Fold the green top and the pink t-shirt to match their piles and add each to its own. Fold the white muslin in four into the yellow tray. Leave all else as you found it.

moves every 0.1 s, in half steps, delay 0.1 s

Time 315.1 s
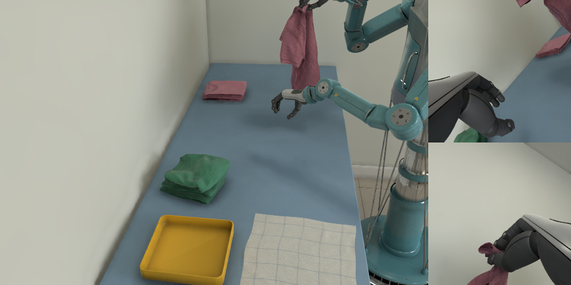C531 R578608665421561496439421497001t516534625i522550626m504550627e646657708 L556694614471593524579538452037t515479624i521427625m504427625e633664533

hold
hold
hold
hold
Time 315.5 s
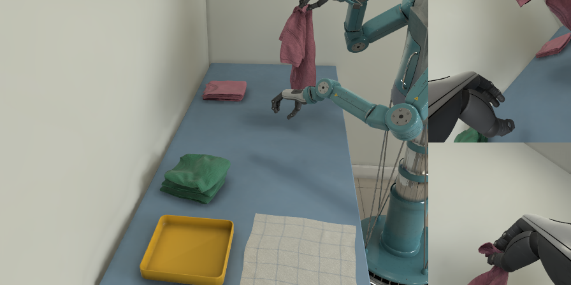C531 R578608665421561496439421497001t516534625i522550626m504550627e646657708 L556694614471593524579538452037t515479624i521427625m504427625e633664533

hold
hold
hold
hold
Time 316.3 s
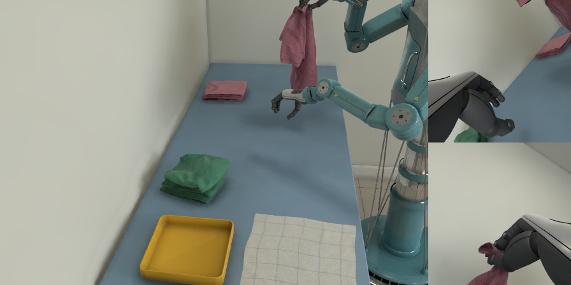C531 R578608665421561496439421497001t516534625i522550626m504550627e646657708 L556694614471593524579538452037t515479624i521427625m504427625e633664533

hold
hold
hold
hold
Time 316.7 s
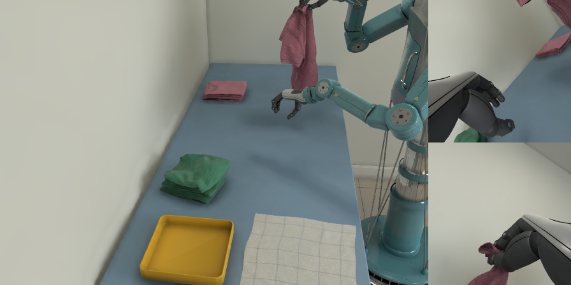C531 R578608665421561496439421497001t516534625i522550626m504550627e646657708 L556694614471593524579538452037t515479624i521427625m504427625e633664533

hold
hold
hold
hold
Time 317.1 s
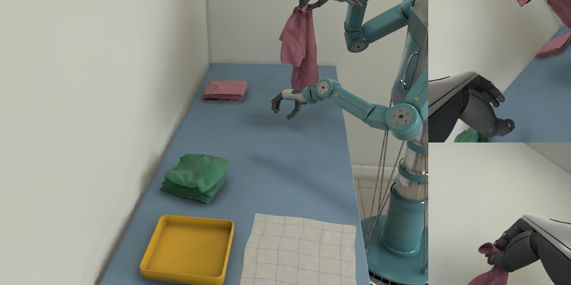C531 R578608665421561496439421497001t516534625i522550626m504550627e646657708 L556694614471593524579538452037t515479624i521427625m504427625e633664533

hold
hold
hold
hold
hold
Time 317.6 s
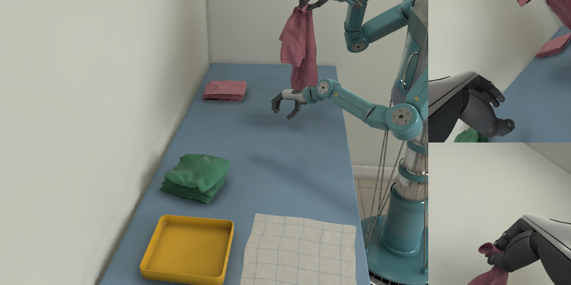C531 R578608665421561496439421497001t516534625i522551626m504550627e646657708 L556694614471593524579538452037t515479624i521427625m504427625e633664533

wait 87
R492500501
R483500502
R475500503
R472502503
R472502503500500503500
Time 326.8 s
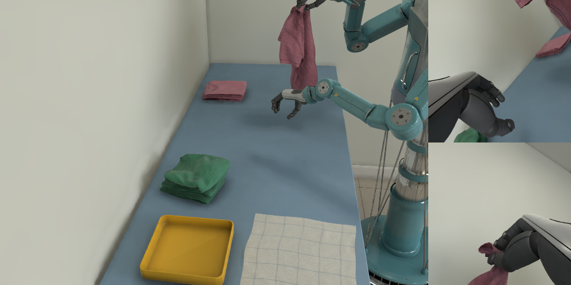C531 R574608665421562496439421497001t516534625i522551626m504550627e646656708 L556694614471593524579538452037t515479624i521427625m504427625e633664533

R469502503
R466504504500502503500
R465504502
R462504503
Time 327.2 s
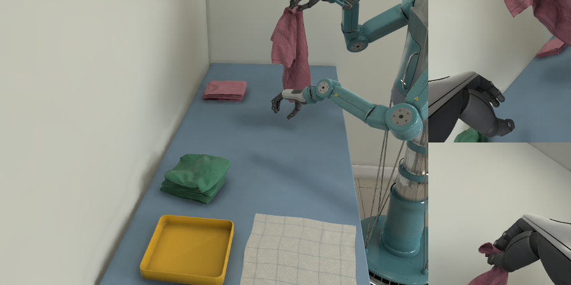C531 R567609666420560497440420497001t516534625i522551626m504550627e645656707 L556694614471593524579538452037t515479624i521427625m504427625e633664533

R461504504500500503500
R458506505
R455510505
R452510505500502503500
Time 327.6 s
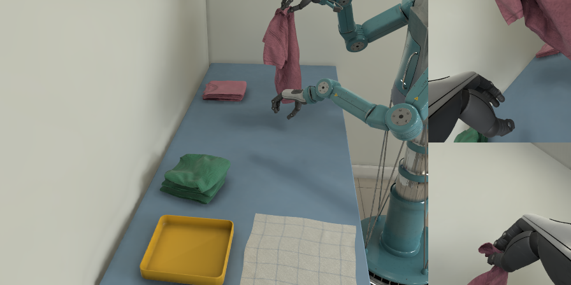C531 R559610667420560497440420497001t516534625i522551626m504550627e644655706 L556694614471593524579538452037t515479624i521427625m504427625e633664533

R451512507
R449512505500500503500
R448514507500500503500
R445514507e490484500
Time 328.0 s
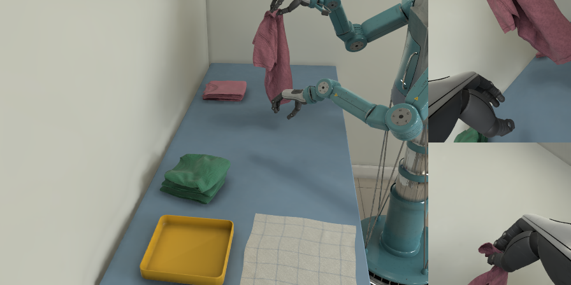C531 R548613668419558497442419497001t516534625i522551626m504550627e642654704 L556694614471593524579538452037t515479624i521427625m504427625e633664533

R443514508499502502500e487474510
R440516511e485474506
R438520509499502502500e484478495
R438520507e483474496
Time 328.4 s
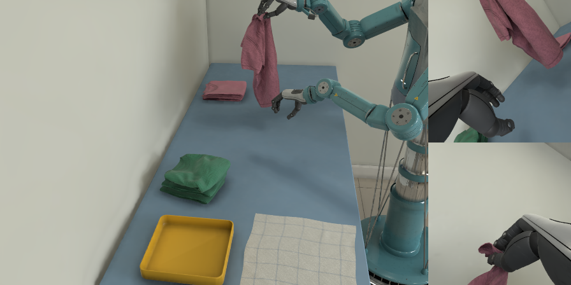C531 R534617670418558498442418499001t516534625i522551626m504550627e639649704 L556694614471593524579538452037t515479624i521427625m504427625e633664533

R440520508e481470495
R442522512502502501500e481476485
R443526510e482482475
R447534506500502500500e484486469
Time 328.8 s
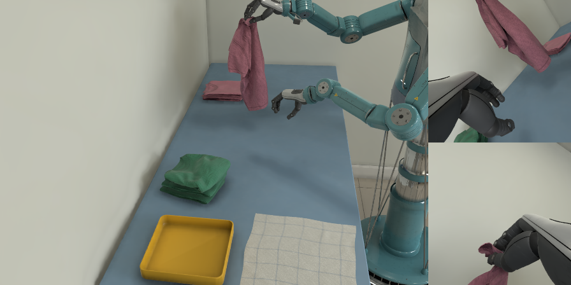C531 R523621672418557499443418499001t516534625i522551626m504550627e635644702 L556694614471593524579538452037t515479624i521427625m504427625e633665533

R454540506e487490469
R472548503500502497500e496502476
R490558502499502494500e503514487
R506562499499502492500
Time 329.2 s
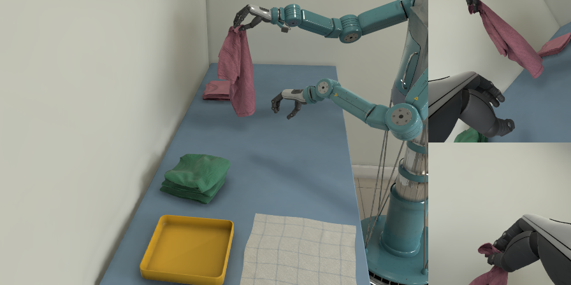C531 R515630673419559500441419500001t516534625i522551626m504550627e634644697 L556694614471593524579538452037t515479624i521427625m504427625e633664533

R515562497500500490500
R521560496500500490500
R524560496502502488500
R529558495500502487500
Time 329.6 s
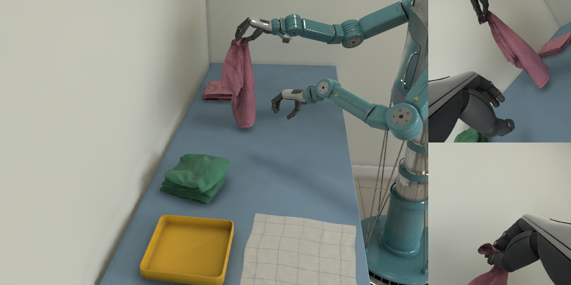C531 R519645672424565501435424500001t516534625i522551626m504550627e637650697 L556694614471593524579538452037t515479624i521427625m504427625e633664533

R533554494500500487500
R538550492500500487500
R538544492500502487500
R525528494
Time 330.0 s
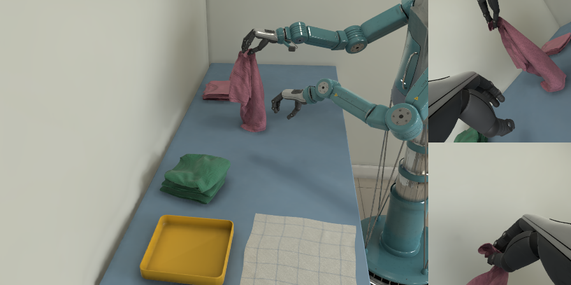C531 R526655671430571501429430501001t516534625i522550626m504550627e642656699 L556694614471593524579538452037t515479624i521427625m504427625e633664533

R510510498
hold
hold
hold
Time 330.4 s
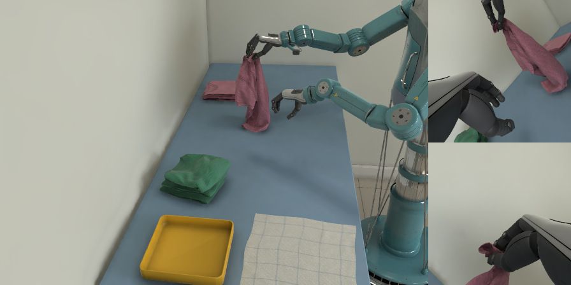C531 R528657671431572501428431501001t516534625i522550626m504549627e643657699 L556694614471593524579538452037t515479624i521427625m504427625e633664533

R518518497499500494500
R538536495499500489500e520520516
R549544490500500487500e527526517
R548540492502502488500e528526513
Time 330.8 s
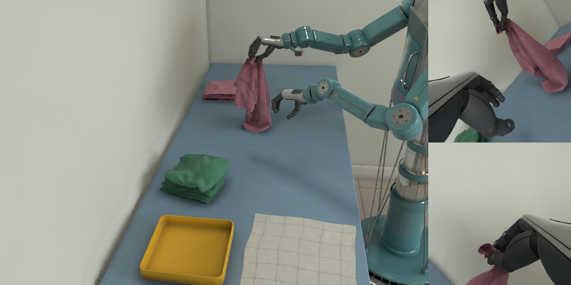C531 R534663670436576501424436502001t516534625i522550626m504549627e647661701 L556694614471593524579538452037t515479624i521427625m504427625e633665533

R549540490500502487500e529526508
R548542492500502487500e529524508
R548542492500502487500
R546542491500500487500
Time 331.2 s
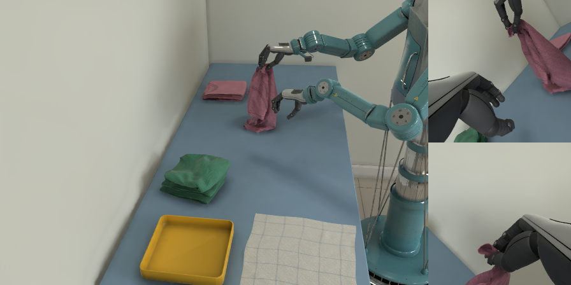C531 R545672668442582502418442503001t516534625i522550626m504549627e653666703 L556694614471593524579538452037t515479624i521427625m504427625e633664533

R546544491499500489500
R543546491500500487500
R543548491500502487500
R542546493500500487500
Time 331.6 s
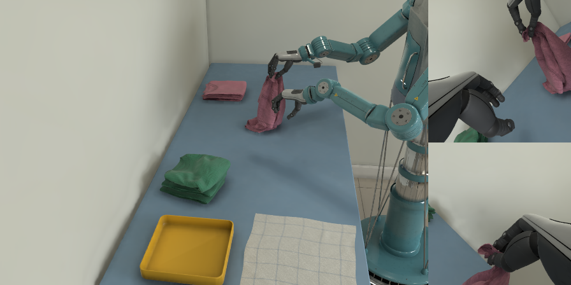C531 R553680666449586502414449503001t516534625i522550626m504549627e659671703 L556694614471593524579538452037t515479624i521427625m504427625e633664533

R542548493500500487500
R542546493500500487500
R543546491500500487500
R542548493498500486500e525512507
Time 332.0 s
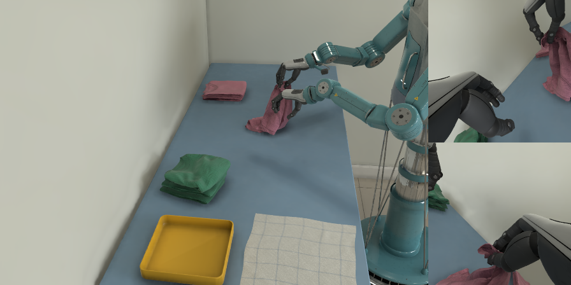C531 R562690664456590502410456503001t516534625i522550626m504549627e665675703 L556694614471593524579538452037t515479624i521427625m504427625e633664533

R542548493498500486500e523510506
R542548493500500487500e526512503
R543548491500500487500e526514500
R542546493500500487500e526512500
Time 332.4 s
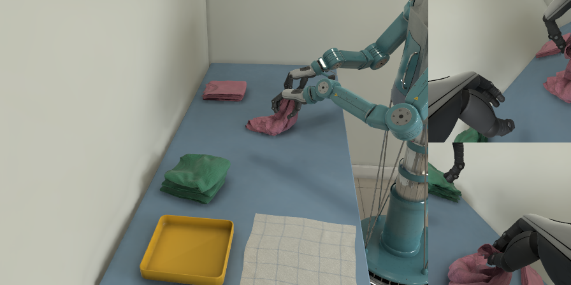C531 R572700663465594501406465504001t516534625i522550626m504549627e671677704 L556694614471593524579538452037t515479624i521427625m504427625e633665533

R539546493500500487500e524510499
R539546493500500487500e524510499
R539544493500500487500e523510500
R539542493499500489500e523508500
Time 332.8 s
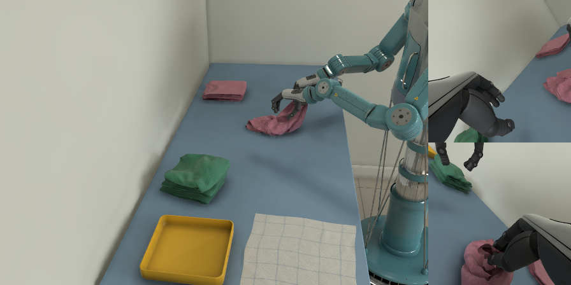C531 R582711661475597501403474504001t516534625i522550626m504549627e676679704 L556694614471593524579538452037t515479624i521427625m504427625e633665533

R536540493499500489500
R533538494500500490500
R531536494499500492500
R531536494499500492500
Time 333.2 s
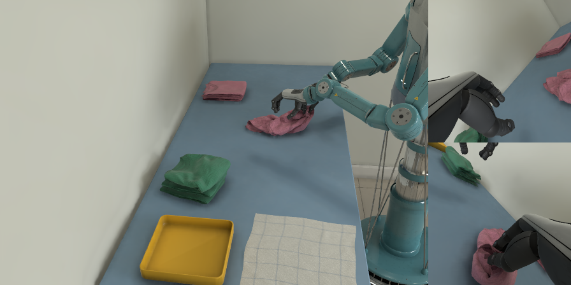C531 R588719660481598501402480504001t516534625i522550626m504549627e680681704 L556694614471593524579538452037t515479624i521427625m504427625e633664533

R529534495499500492500
R528532494501500493500
R525528494501500493500
R524528496501500493500
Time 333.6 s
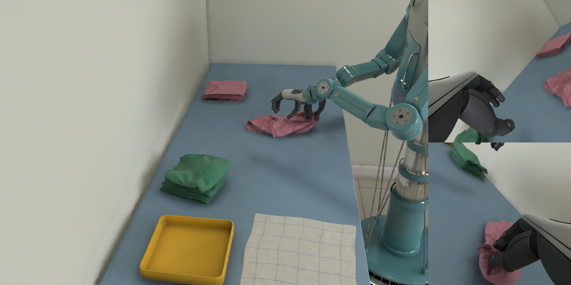C531 R595726659486599501401486504001t516534625i522550626m504549627e684682703 L556694614471593524579538452037t515479624i521427625m504427625e633664533

R521526496499500494500
R521524496499500494500
R521522496499500494500
R518520497499500494500
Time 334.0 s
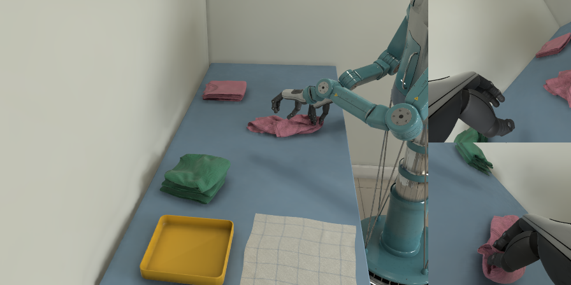C531 R599731658490599500401490504001t516534625i522550626m504549627e686683702 L556694614471593524579538452037t515479624i521427625m504427625e633664533

R515518497499500494500
R515516497
R510510498
hold
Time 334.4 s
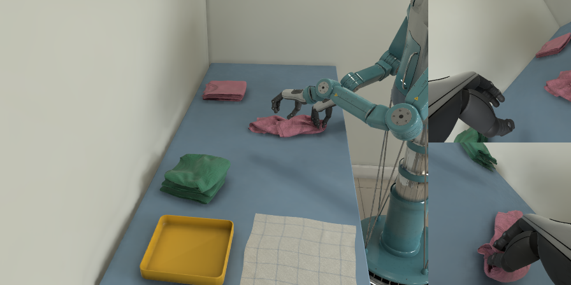C531 R602734657493600500400493504001t516533625i522550626m504549626e688683702 L556694614471593524579538452037t515479624i521427625m504427625e633664533

hold
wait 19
R500498500t504538482
Rt502527489i498486493m500495495
R500496500t500504497i499507499m500511498
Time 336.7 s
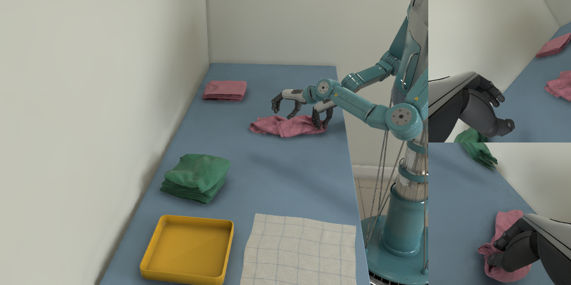C531 R602734657493600500400493504001t516533625i522550625m504549626e688683702 L556694614471593524579538452037t515479624i521427625m504427625e633664533

R500496500t500487500i500522500m500522500
R500494500t500484500i501521500m501518500
R499494502t500482500i501521499m501517500
R499494502t500493500i500508500m500508500
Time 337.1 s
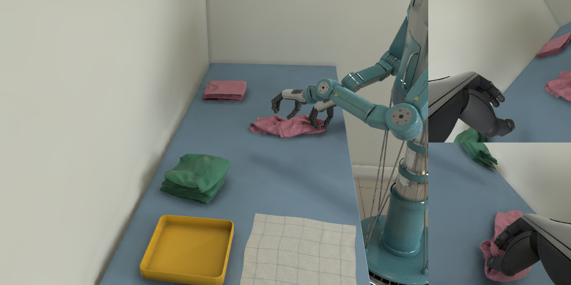C531 R602733657493600500400493504036t515521625i521572625m504570625e688683702 L556694614471593524579538452037t515479624i521427625m504427625e633664533

R500496500t500499500i500502500m500504500
R500496500
R500496500
Rt500501500i500499500
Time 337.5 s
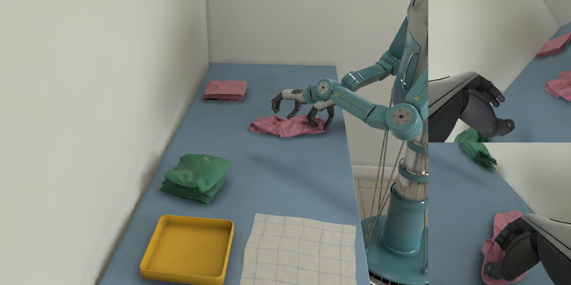C531 R602732657493600500400493504040t515519625i521574625m504574625e688683702 L556694614471593524579538452037t515479624i521427625m504427625e633664533

R500498500
hold
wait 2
R500498500
R500488503501500498500
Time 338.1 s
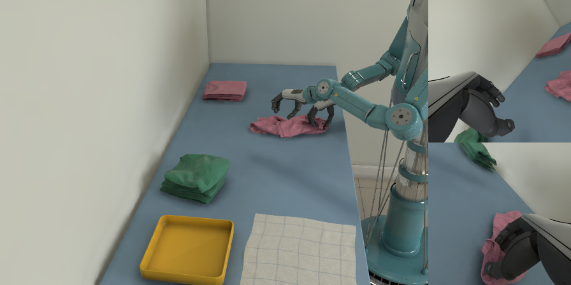C531 R602732657493600500400493504039t515520625i521574625m504574625e688683702 L556694614471593524579538452037t515479624i521427625m504427625e633664533

R501476508500500497500
R500462516500500497500e490490522
R501454524501500496500
R502452532499502494500
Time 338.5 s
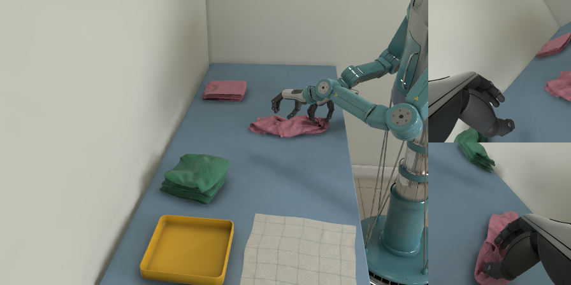C531 R603724661495600500400495504039t515520625i521574625m504574625e686681706 L556694614471593524579538452037t515479624i521427625m504427625e633664533

R501454540499502494500
R504458547500502497500
R504462552500504497500
R505468555500504497500
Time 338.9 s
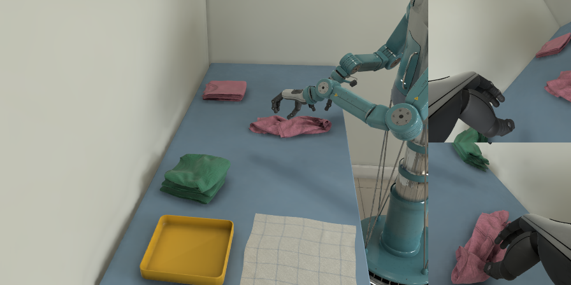C531 R604716670497600500400497506039t515520625i521574625m504574625e687679713 L556694614471593524579538452037t515479624i521427625m504427625e633664533

R505472555500504497500
R505478555500504497500
R505484555
R504492547501502498500
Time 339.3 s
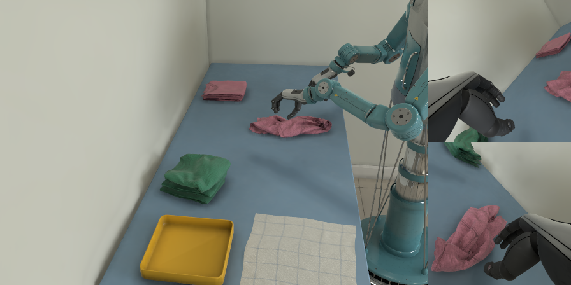C531 R605711683499600500400499508039t515520625i521574625m504574625e689675721 L556694614471593524579538452037t515479624i521427625m504427625e633664533

R504496534501502498500
R503498518
hold
R499500502
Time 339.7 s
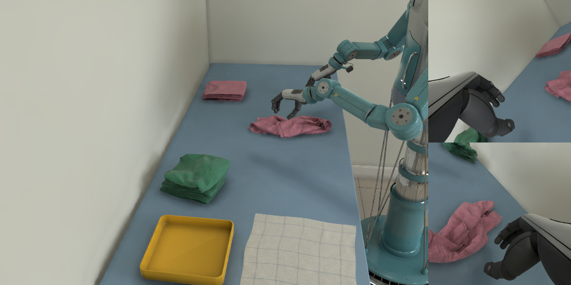C531 R605710686500600500400500509039t515520625i521574625m504574625e690673724 L556694614471593524579538452037t515479624i521427625m504427625e633664533

hold
hold
hold
R502500501 L505502507498504499500t500503500i500498500m500497500
R503500505 L510504516497508497500t500504500i500497500
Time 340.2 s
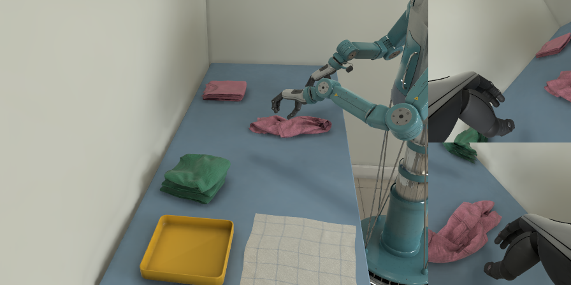C531 R605710686500600500400500509039t515520625i521574625m504574625e690673724 L556694615471593524579537451038t515479624i521427625m504427625e633664533

R505500509500498500500 L514506521494512498500m500497500
R504498511 L516508525494514498500
R504498514 L520510529494518495500
R506500515500498500500 L522510533494520495500
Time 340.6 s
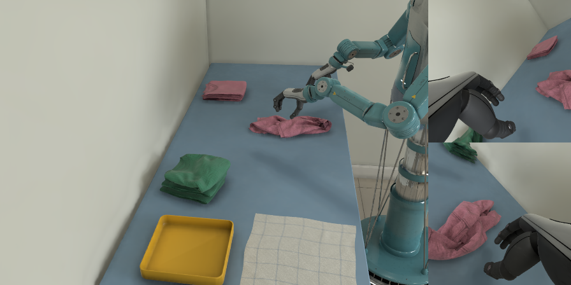C531 R606710689500600500400500508039t515520625i521574625m504574625e692672726 L560696621477595523573532440044t515483624i521424625m504424625e630663535

R506500515 L524512537491522495500
R507498516500498500500 L525512543491524495500
R506498518500498500500 L528514545491526492500
R507498516 L528516545491526492500
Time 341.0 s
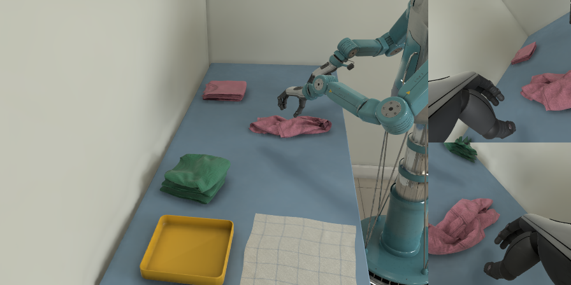C531 R607710692500600500400500507039t515520625i521574625m504574625e694670729 L565699628483596520564526428044t515483624i521424625m504424625e626660539

R507498516500496500500 L528516545491526495500
R506498518 L528516545491526495500
R506500518 L528516545489526494500
R505500517500498500500 L526518547489524494500
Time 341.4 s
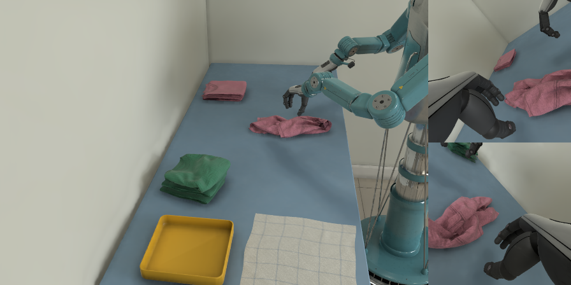C531 R609710695500600500400500505039t515520625i521574625m504574625e696668732 L571702638490598516550518415044t515483624i521424625m504424625e621658546

R506500515500496500500 L526516547493522497500
R506498515500496500500 L526516547493520497500
R506498515500496500500 L526516547493518497500
R506500515 L528516548493518497500
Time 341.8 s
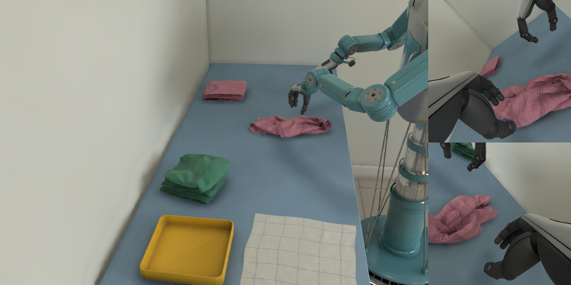C531 R610709699500600500400500502039t515520625i521574625m504574625e698665735 L578706649496599510536511407044t515483624i521424625m504424625e619657555

R505500517500498500500e506482518 L528516548494520498500
R506500515500496500500e506482518 L526518547493520499500
R506498515 L525520546491520498500
R504498514500496500500 L525524546491522498500
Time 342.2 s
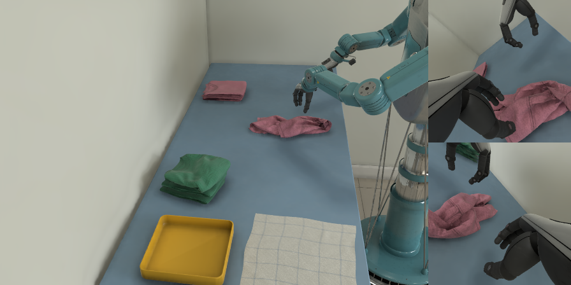C531 R611709702500600500400500500039t515520625i521574625m504574625e699662738 L583710657498600506524506403044t515483624i521424625m504424625e618656566

R504500514498496499500 L523528542493522497500
R503500513498496499500 L520532536493522497500
R502500510500498500500 L515536530494516498500
R501500508 L511536522497508500500
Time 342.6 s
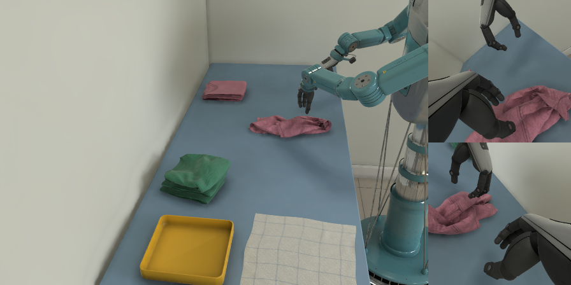C531 R612709704500600500400500497039t515520625i521574625m504574625e701660740 L587717665500600500509500400044t515483624i521424625m504424625e619656578

L508536512500504500500
R500500503 L505532507
R500500503 L503528505500502500500e505498517
L502522504e500496513
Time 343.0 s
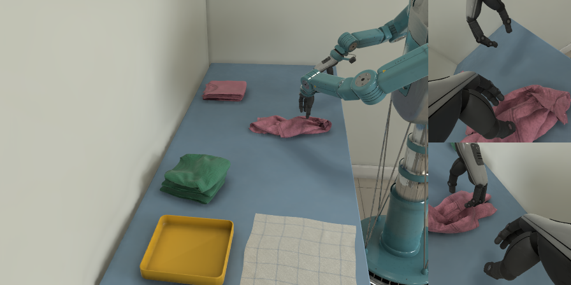C531 R612709705500600500400500497039t515520625i521574625m504574625e701659740 L588723667500600500507500400044t515483624i521424625m504424625e621657583

L500512503
hold
hold
L500516500500502500500
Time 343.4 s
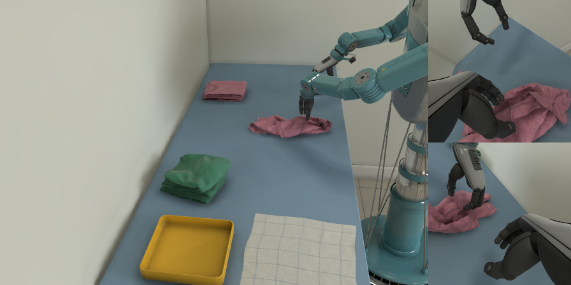C531 R612709705500600500400500497039t515520625i521574625m504574625e701659740 L588725667500600500506500400044t515483624i521424625m504424625e621656584

L500532500e503496518
L502538501e505494522
L499532502e507496523
L500520500e507500516
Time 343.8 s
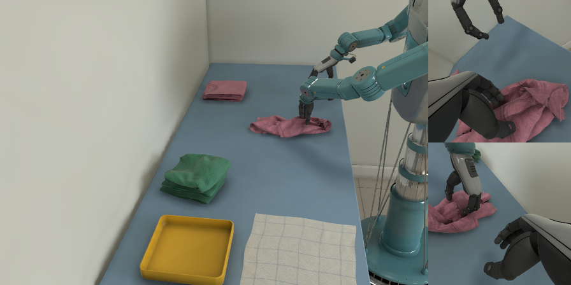C531 R612709705500600500400500497039t515520625i521574625m504574625e701659740 L588732667500600500506500400044t515483624i521424625m504424625e623656588

L500508500e502500507
hold
hold
hold
L500500500t501494500i500505500m500505500
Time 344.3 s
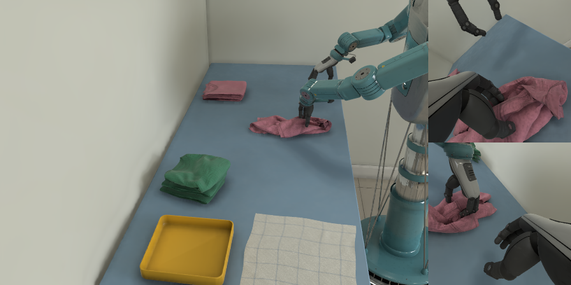C531 R612709705500600500400500497039t515520625i521574625m504574625e701659740 L588733667500600500506500400043t515482624i521424625m504424625e623656589

hold
Li500505500m500505500
Lt500496500i500505500m500505500
Lt500496500i500505500m500505500
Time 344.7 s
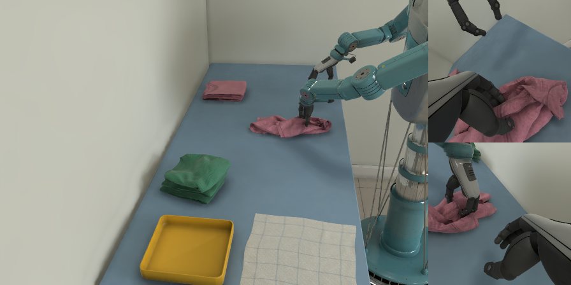C531 R612709705500600500400500497039t515520625i521574625m504574625e701659740 L588733667500600500506500400032t515477624i521430625m504430625e623656589

Li500505500m500505500
Lt500496500i500505500m500505500
Lt500496500i500505500m500505500
Lt500496500i500506500m500505500
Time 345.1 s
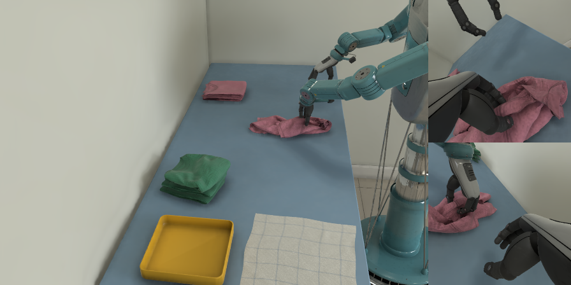C531 R612709705500600500400500497039t515520625i521574625m504574625e701659740 L588733667500600500506500400021t516472624i521436626m504436625e623656589

Lt500496500i500506500m500505500
Lt500496500i500506500m500505500
Lt499495500i500506500m500505500
Lt499495500i500506500m500505500
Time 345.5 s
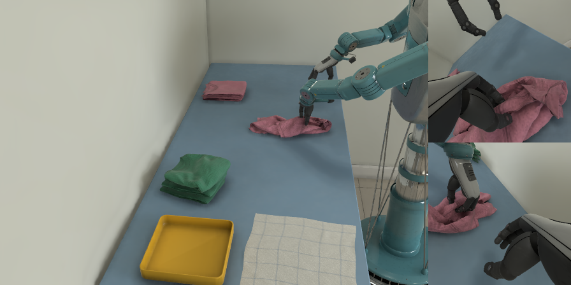C531 R612709705500600500400500497039t515520625i521574625m504574625e701659740 L588733667500600500506500400008t515467625i521444626m504443626e623656589

Lt500495500i500506500m500506500
Lt500495500i500507499m500506500
Lt500495500i500507498m500506500
Lt500494500m500506500
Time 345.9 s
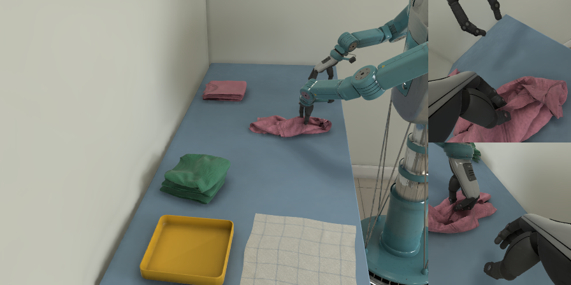C531 R612709705500600500400500497039t515520625i521574625m504574625e701659740 L588733667500600500506500400000t515464625i521449626m504449626e623656589

Lm500505499
Lt502484495i499511496m500506497
Lt503471487i498520491m501510494
Lt505462480i496526486m501513492
